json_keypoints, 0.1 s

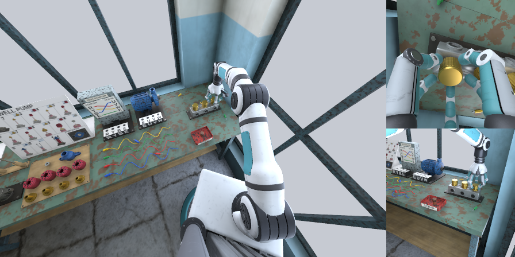R 715 275 96, 0 0 -100, -3 100 0, 54, tips 0 -35 146, 33 -11 146, 21 28 147, -21 28 147, -33 -11 146. Base. Head 18 58. Camera 9 210 811, 50 16 -85, 31 -95 0
{"arm": {"points": [715.7, 274.3, 216.3, 716.5, 237.8, 96.2, 714.0, 311.5, 96.5], "thumb": [0.0, -34.8, 146.3], "index": [32.8, -10.8, 146.3], "middle": [20.6, 28.3, 146.7], "ring": [-20.6, 28.1, 146.9], "little": [-33.0, -10.9, 146.1]}, "base": [0.0, 0.0, 0.000], "head": [0.312, 1.018]}

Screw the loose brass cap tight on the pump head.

{"arm": {"points": [715.9, 274.6, 216.7, 731.1, 244.0, 96.6, 700.3, 305.9, 96.8], "thumb": [0.0, -32.3, 147.3], "index": [30.3, -10.3, 147.3], "middle": [18.6, 25.3, 146.7], "ring": [-18.1, 24.6, 146.9], "little": [-31.0, -10.4, 147.1]}, "base": [0.0, -0.1, 0.000], "head": [0.311, 1.015]}
